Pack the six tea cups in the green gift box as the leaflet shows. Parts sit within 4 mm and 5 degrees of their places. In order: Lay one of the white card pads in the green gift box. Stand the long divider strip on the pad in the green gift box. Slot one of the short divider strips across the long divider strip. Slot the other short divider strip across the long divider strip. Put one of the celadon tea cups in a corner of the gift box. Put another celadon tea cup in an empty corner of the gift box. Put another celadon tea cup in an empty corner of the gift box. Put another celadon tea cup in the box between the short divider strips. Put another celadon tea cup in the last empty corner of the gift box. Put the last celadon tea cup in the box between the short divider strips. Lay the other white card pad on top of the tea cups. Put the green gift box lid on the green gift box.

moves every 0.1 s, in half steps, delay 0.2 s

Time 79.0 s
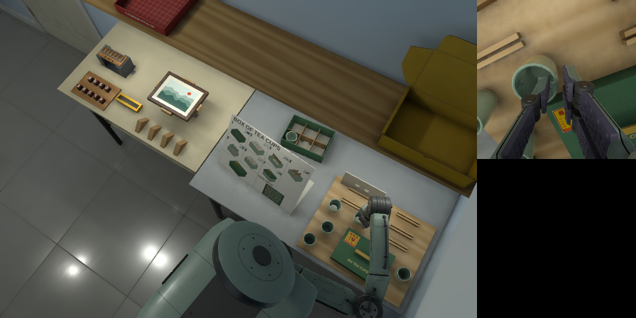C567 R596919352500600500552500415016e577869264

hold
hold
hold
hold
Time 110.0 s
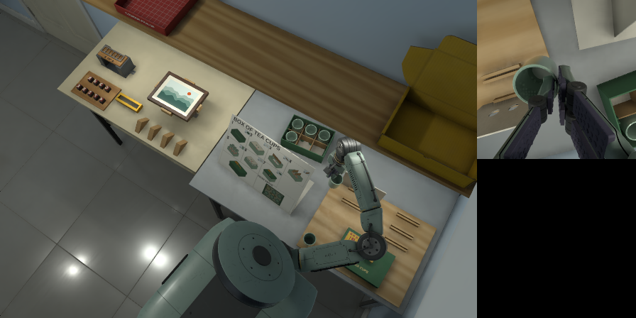C567 R564895400491599493437500577004e582849314

R468506610508490491500e472500596
R460510607508490491500e466504595
R457514601507492493500e464510591
R457518594e461512584
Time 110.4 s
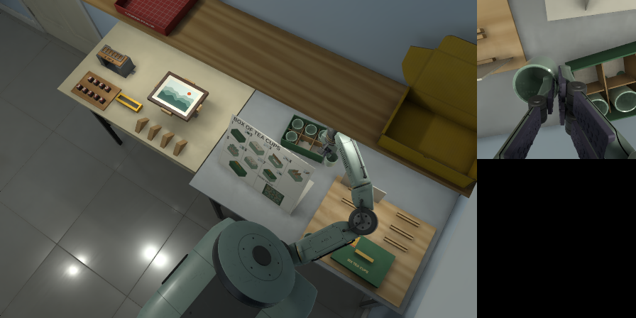C567 R560895423497600497430500571004e578848335

R465516575504498498500e467510567
R474514552e476510546
R488506526e487504520
R496502510
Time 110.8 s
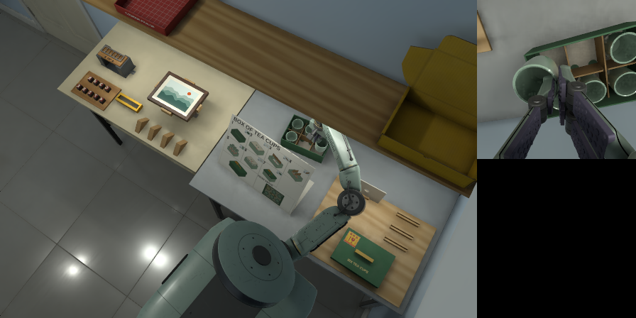C567 R551898440500600499427501569004e570850352

hold
R500500500
R500504500
R500524500
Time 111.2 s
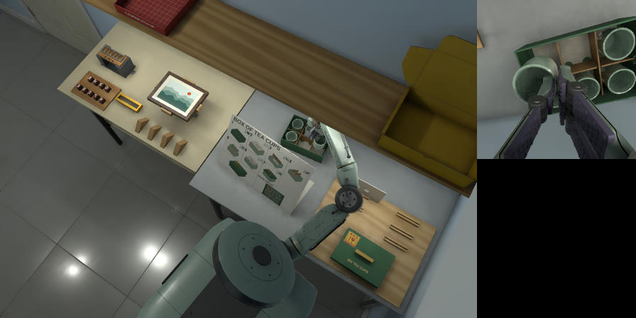C567 R550898443500600500427500569004e568851355

R500548500498500499500
R501566498497500498500
R500570500498500496500e508526503
R500562500e506518502
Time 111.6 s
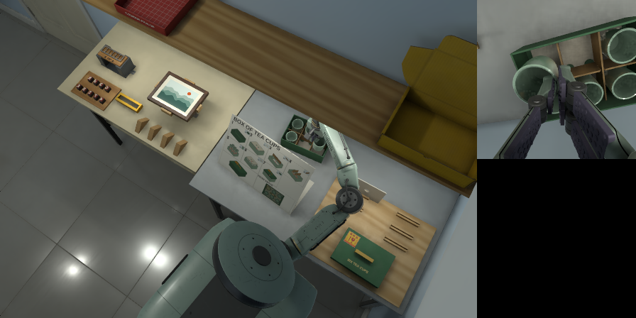C567 R550905443500600499427501569004e569853355

R500548500498500499500
R501536498
R500530500
R500516500
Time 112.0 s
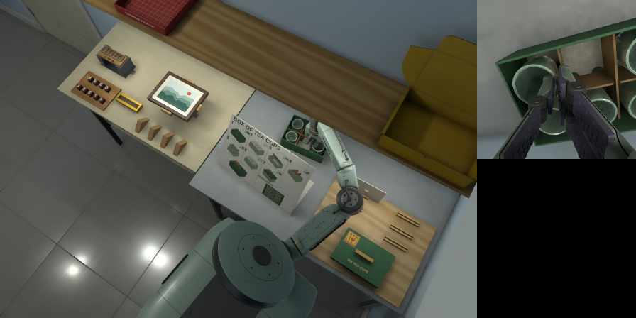C567 R550916443502600498427503569004e570858356

hold
hold
R500500500500500500510
R500500500500500500504
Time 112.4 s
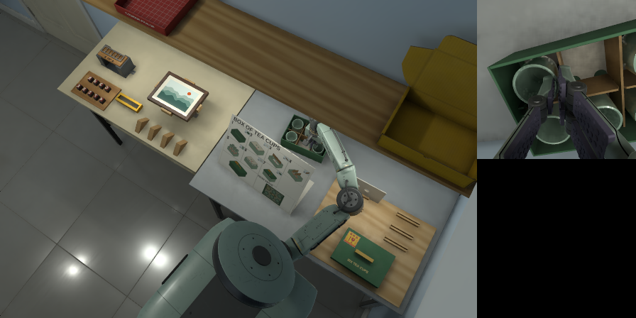C567 R550919443502600498427503569004e571860356

R500484500500500500510
R500452500
R513436480500508500500
R536448443501520498500e526464441
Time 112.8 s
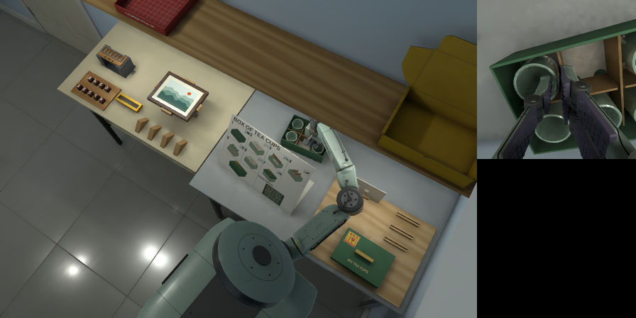C567 R551917443502600498427503569013e571860356

R555474409501530498500e543470406
R559488395502534501500e545476391
R554498392501536503500e541486386
R548500391500536500500e533488388
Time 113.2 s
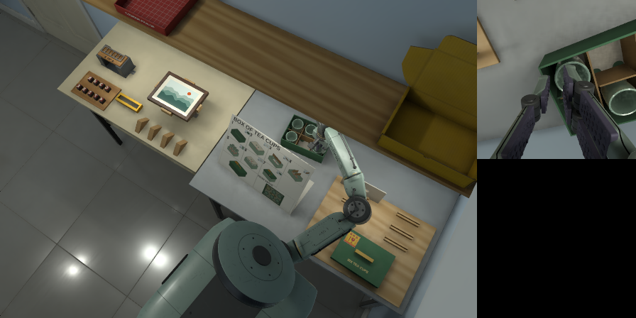C567 R558908430503600499438503579016e575853346

R542500389500536500500e524488383
R537498386500536500500e516492385
R528496385499538502500e518518386
R521496381499538502500
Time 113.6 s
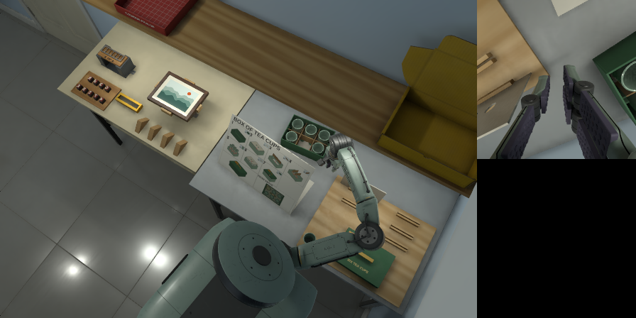C567 R568908408502600499460501592016e582851322

R514494381499538502500
R508492379499538502500
R501492380499538502500
R499494379499538502500e463492375
